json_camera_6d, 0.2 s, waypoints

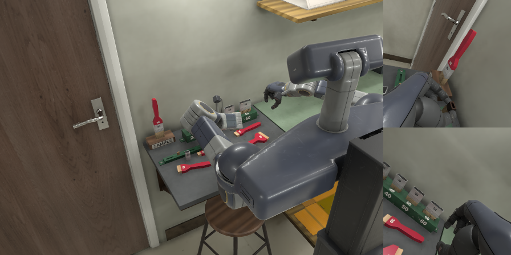R 338 -105 1427, -7 61 79, -50 -71 50, 15, tips 15 26 124, 15 69 125, 6 43 74, -10 40 66, -22 39 59. L -10 -24 1470, -34 -12 93, 90 -34 28, 5, tips 15 -33 124, 16 -60 126, 7 -45 63, -10 -43 56, -22 -41 51. Base. Camera 959, -7 -80 -60
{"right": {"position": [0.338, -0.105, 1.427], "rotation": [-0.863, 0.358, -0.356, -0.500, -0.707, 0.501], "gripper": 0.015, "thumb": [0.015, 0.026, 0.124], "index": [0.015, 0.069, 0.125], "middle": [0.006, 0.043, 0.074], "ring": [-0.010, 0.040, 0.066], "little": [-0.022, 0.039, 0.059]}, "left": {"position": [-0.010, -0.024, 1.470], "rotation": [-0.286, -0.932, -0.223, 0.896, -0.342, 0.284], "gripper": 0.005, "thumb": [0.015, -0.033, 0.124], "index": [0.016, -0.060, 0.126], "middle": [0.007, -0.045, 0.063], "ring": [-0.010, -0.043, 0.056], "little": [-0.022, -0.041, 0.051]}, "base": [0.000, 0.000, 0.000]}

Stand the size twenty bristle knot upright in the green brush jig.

{"right": {"position": [0.338, -0.105, 1.427], "rotation": [-0.863, 0.359, -0.356, -0.500, -0.707, 0.500], "gripper": 0.016, "thumb": [0.016, 0.025, 0.124], "index": [0.015, 0.069, 0.125], "middle": [0.007, 0.044, 0.074], "ring": [-0.010, 0.041, 0.066], "little": [-0.022, 0.040, 0.059]}, "left": {"position": [-0.008, -0.007, 1.484], "rotation": [-0.275, -0.937, -0.216, 0.896, -0.331, 0.295], "gripper": 0.000, "thumb": [0.016, -0.044, 0.121], "index": [0.018, -0.050, 0.122], "middle": [0.007, -0.045, 0.063], "ring": [-0.010, -0.043, 0.055], "little": [-0.021, -0.041, 0.052]}, "base": [0.000, 0.000, 0.000]}
